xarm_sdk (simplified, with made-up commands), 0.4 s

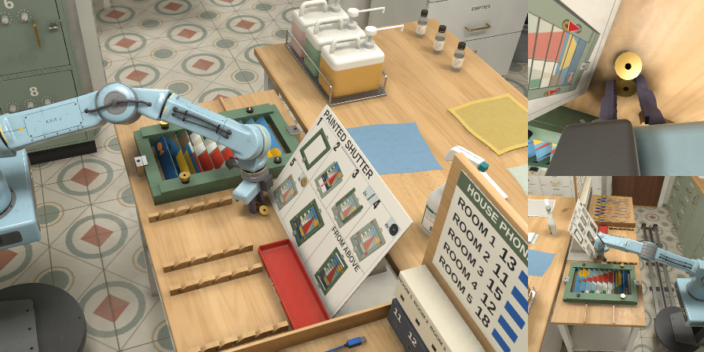R 738 -260 854, 9 -11 -99, -80 -60 0, 25. Base. Camera 329 -1312 1968, 28 69 -67, 93 -36 2
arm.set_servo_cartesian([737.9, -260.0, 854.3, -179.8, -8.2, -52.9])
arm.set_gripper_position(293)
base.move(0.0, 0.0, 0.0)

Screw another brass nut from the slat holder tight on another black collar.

arm.set_servo_cartesian([727.4, -251.0, 854.4, -179.7, -8.2, -45.2])
arm.set_gripper_position(0)
